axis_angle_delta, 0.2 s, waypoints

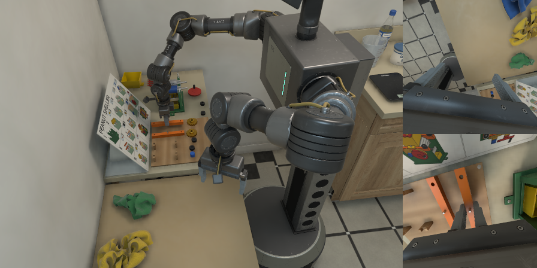R 555 -282 38, 0 0 -100, -9 -100 0, 17. L 401 340 313, 0 0 -100, 84 -54 0, 110. Base. Camera 508 874 1059, -7 -71 -70, -99 16 -6

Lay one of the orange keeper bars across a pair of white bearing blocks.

right position: 0.1 -1.5 5.4; rotation: 0.00 0.00 -1.00 7.0; gripper: 0.0
left position: -0.1 0.0 0.0
base: 0.0 0.0 0.0
